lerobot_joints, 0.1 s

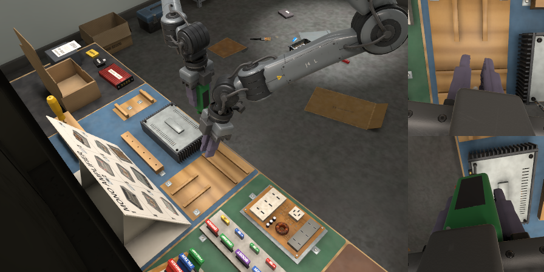R joints -5 4 -57 99 -33 -93 -2, 185 75 199, 0 1 -100, 100 4 0, 46. L joints -19 39 -38 108 -4 -52 45, 276 208 132, 34 -7 -94, -20 -98 0, 17. Torso joints 767. Base. Camera 645 677 868, -40 -53 -75, -74 66 -7
{"right_j1.pos": -4.6, "right_j2.pos": 3.9, "right_j3.pos": -57.0, "right_j4.pos": 98.8, "right_j5.pos": -33.0, "right_j6.pos": -93.0, "right_j7.pos": -2.2, "right_grip.pos": 49, "left_j1.pos": -19.4, "left_j2.pos": 39.2, "left_j3.pos": -38.0, "left_j4.pos": 107.8, "left_j5.pos": -3.7, "left_j6.pos": -51.7, "left_j7.pos": 44.5, "left_grip.pos": 18, "t1.pos": 767.3, "forward.pos": 0.0, "left.pos": 0.0, "turn_left.pos": 0.0}

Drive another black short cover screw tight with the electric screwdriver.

{"right_j1.pos": -4.4, "right_j2.pos": 4.3, "right_j3.pos": -57.2, "right_j4.pos": 98.4, "right_j5.pos": -32.9, "right_j6.pos": -92.0, "right_j7.pos": -2.0, "right_grip.pos": 39, "left_j1.pos": -19.4, "left_j2.pos": 39.3, "left_j3.pos": -38.0, "left_j4.pos": 108.0, "left_j5.pos": -3.7, "left_j6.pos": -51.8, "left_j7.pos": 44.6, "left_grip.pos": 18, "t1.pos": 767.0, "forward.pos": 0.0, "left.pos": 0.0, "turn_left.pos": 0.0}
